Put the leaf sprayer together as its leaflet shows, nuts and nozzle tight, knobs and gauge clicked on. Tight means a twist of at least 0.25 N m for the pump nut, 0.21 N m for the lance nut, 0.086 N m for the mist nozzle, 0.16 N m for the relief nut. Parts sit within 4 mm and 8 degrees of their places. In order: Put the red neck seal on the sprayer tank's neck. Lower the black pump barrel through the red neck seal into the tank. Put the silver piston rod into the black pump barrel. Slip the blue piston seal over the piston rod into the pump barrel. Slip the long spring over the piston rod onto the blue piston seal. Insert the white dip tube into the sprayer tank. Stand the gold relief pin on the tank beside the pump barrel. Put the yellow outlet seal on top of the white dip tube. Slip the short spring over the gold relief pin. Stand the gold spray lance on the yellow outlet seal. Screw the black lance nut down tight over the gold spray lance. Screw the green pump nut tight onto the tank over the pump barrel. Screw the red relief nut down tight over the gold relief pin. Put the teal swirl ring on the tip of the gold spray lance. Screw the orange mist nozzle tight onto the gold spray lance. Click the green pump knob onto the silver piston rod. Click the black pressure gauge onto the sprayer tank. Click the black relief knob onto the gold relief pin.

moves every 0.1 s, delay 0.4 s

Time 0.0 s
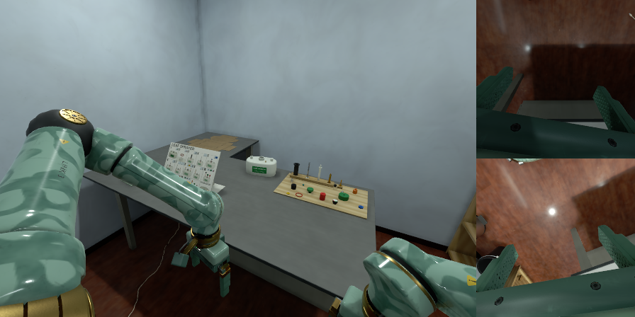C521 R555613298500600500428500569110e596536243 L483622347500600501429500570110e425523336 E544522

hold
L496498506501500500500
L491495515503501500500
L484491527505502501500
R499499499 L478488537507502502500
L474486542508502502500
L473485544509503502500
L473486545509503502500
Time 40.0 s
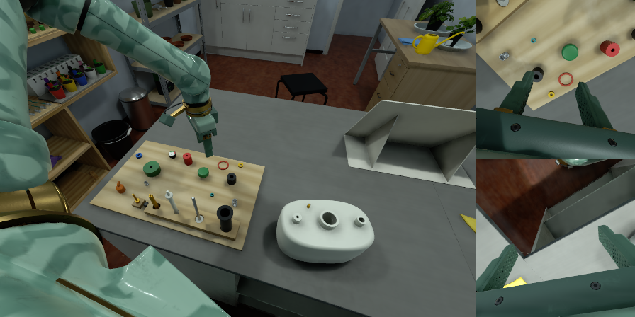C546 R594604237499600500418500557110e625543171 L476603358501600501456500590057e426503330 E535547

L499498498
hold
hold
L499499500
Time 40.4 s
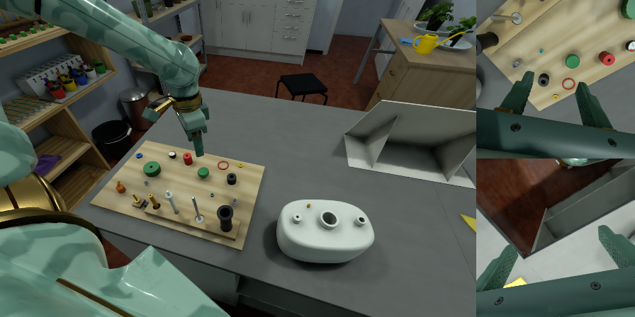C546 R594604237499600500418500557110e625543171 L473597352500600501456499590057e421499325 E535547

L498499502
L493497505501498500500
L486495508501495500500
L479494511502493499500e479507492
L474493514502492499500e472512490
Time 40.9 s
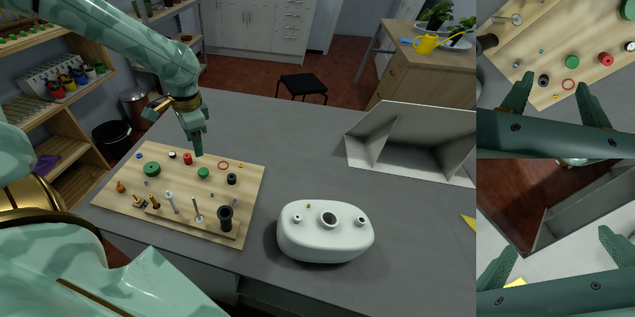C546 R594604237499600500418500557110e625543171 L473596352500600501456499590057e420499325 E535547

L469494515502491499500e469516488
L467497513502489499500e466521486
L467502510501489498500e467527486
L469508508499490498500e469534488
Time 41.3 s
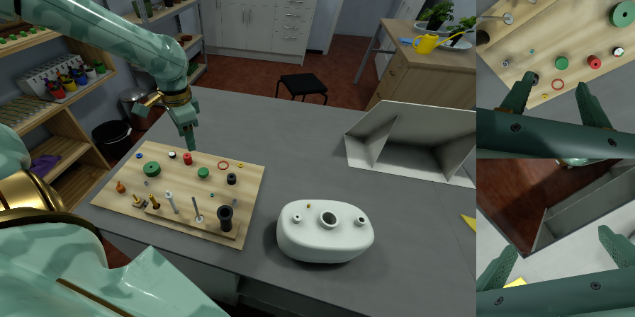C546 R594604237499600500418500557110e625543171 L464594357501600503447498585057e412502321 E535547

L474514505497491498500e473541491
L483519502496493498500e479546494
L494524500496495497500e486552498
Re500498501 L505526499496498497500e495554503
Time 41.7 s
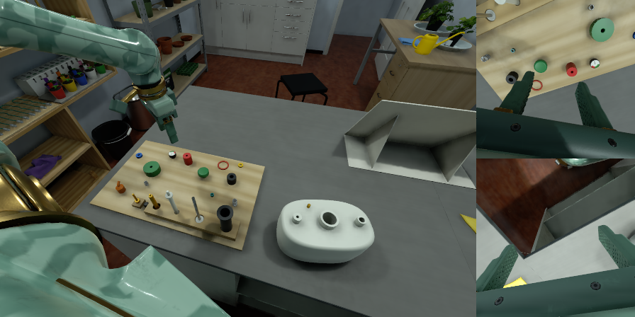C546 R594604237499600500418499557110e625543171 L450594362504600504434499575057e397514315 E535547

L517526499496502498500
L528523500496506499500
R500500500 L534518502497508501500e523545518
L540512503499509501500e529534521
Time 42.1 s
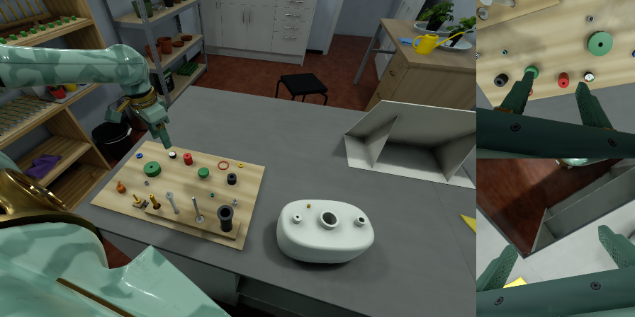C546 R594605237500600500418500557110e625543172 L446605363509600498429508570057e391536314 E535547

L542506504502510502500e531525521
L541502505503511502500e532519520
L538497506504511503500e533513519
L534494506504510503500e530508516
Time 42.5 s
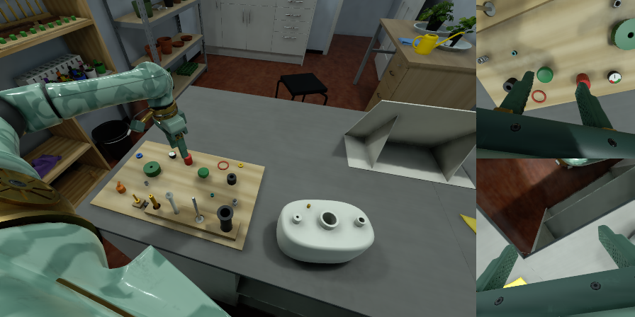C546 R593604237500600500418500557110e625543171 L461613363508599492437511577057e400555322 E535547

L529493504504508503500e526504513
L522493503504506502500e520502510
L515494503503505502500e514500507
L507497502
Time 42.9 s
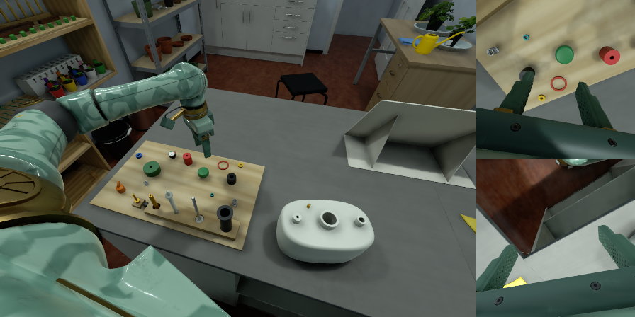C546 R593604237500600500418500557110e625543171 L477612366503600496450505586057e414561330 E535547

L502499500501501500500
hold
hold
hold
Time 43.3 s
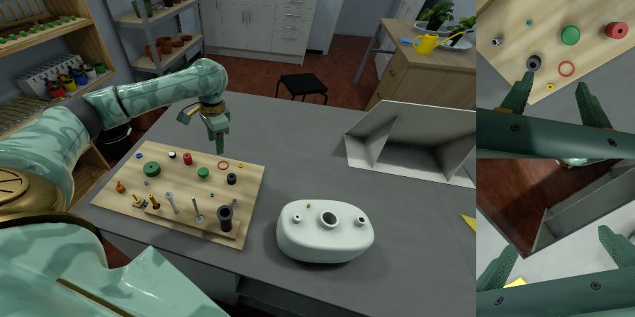C546 R593604237500600500418500557110e625543171 L484610367500600499456500590057e421561333 E535547

L502508503500503500500
L503517508500507500500
L505527512500511500500
L506533515500514500500
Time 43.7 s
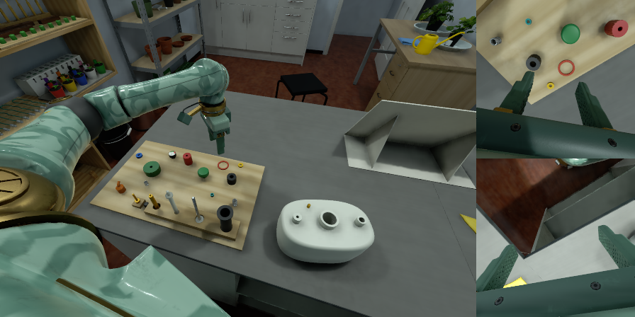C546 R593604237500600500418500557110e625543171 L484611367500600500457500590057e421561333 E535547

L506536516500515500500
L507536516501515499500
L506532513501513499500
L504527510501511500500
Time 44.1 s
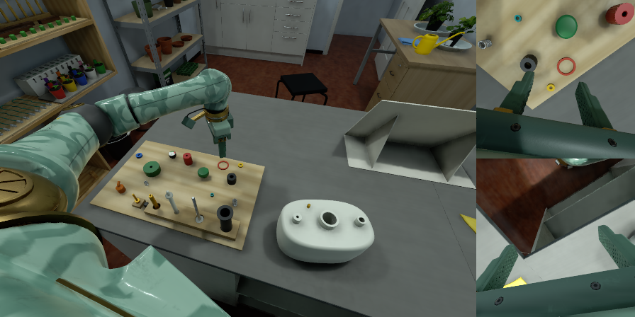C546 R593604237500600500418500557110e625543171 L486621372500600499471500596057e426567333 E535547

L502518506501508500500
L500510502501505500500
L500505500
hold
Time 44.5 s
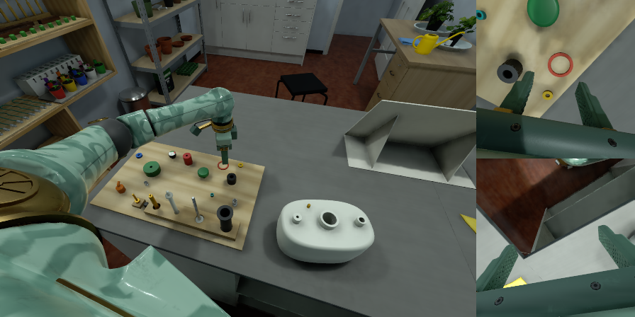C546 R593604237500600500418500557110e625543171 L489636378500600499490501600057e434574332 E535547

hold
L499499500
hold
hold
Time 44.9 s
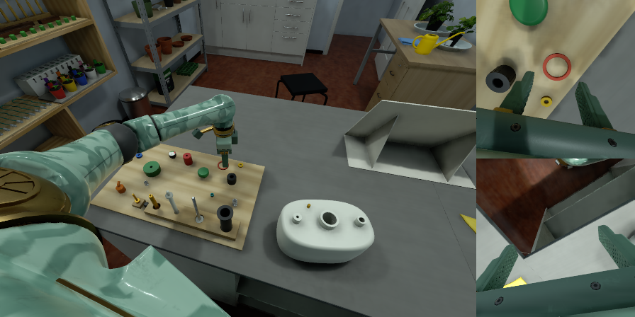C546 R593604237500600500418500557110e625543171 L489639378500600500495500600057e435576332 E535547

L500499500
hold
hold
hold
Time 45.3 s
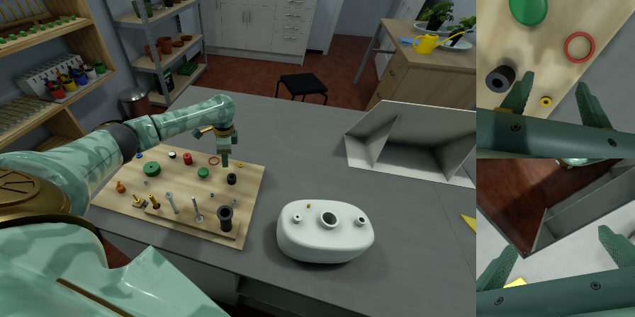C546 R593604237500600500418500557110e625543171 L489638378500600500495500600057e434576332 E535547

L493502503
L485506506
L479509509
L477511511
L481509509
L487506506
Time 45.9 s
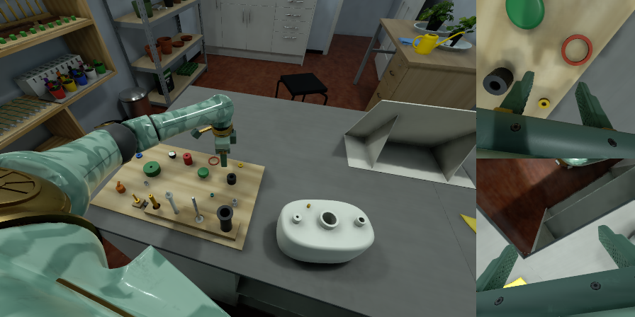C546 R593604237499600500418500557110e625543171 L486640380500600500495500600057e433576331 E535547

L493507503
L498510501
L500508500
L500504499
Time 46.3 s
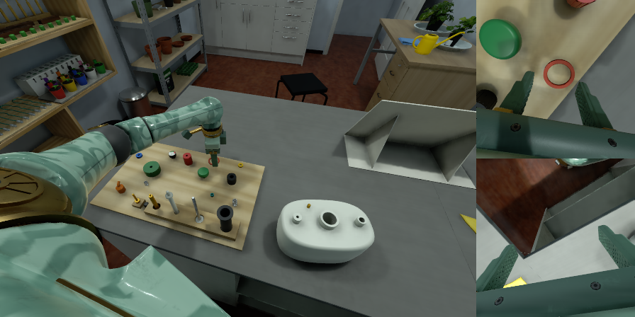C546 R593604237500600500418500557110e625543171 L478644383500600500495500600057e431576330 E535547

hold
L500501499
hold
hold
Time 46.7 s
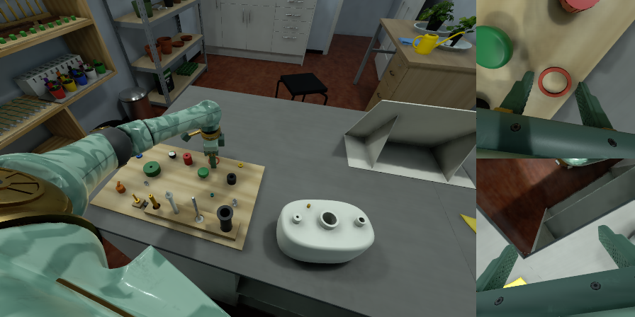C546 R593604237500600500418500557110e625543171 L477647384500600500495500600057e432577330 E535547

L500500500
L500499500
hold
hold
L500499499500500500467
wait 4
L500498500
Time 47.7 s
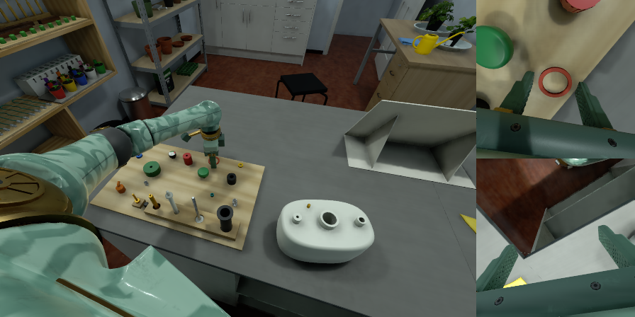C546 R593604237500600500418500557110e625543171 L477647384500600500495500600037e431577330 E535547

L500495500
L499492500
L500489499
L503482497500501499500
L507477493500503500500
